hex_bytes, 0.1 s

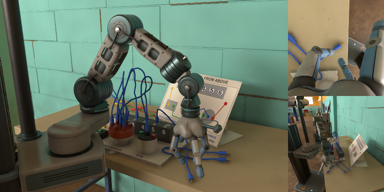R 146 470 868, 0 100 0, -99 0 -11, 25, tips 0 -22 158, 124 0 138, 0 22 158, -124 0 138. Base. Camera 529, -1 27 96, 100 2 0

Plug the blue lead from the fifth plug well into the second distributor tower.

82F7FB8947FF7FE7D2D80800800800800800800800800800800800800800800800
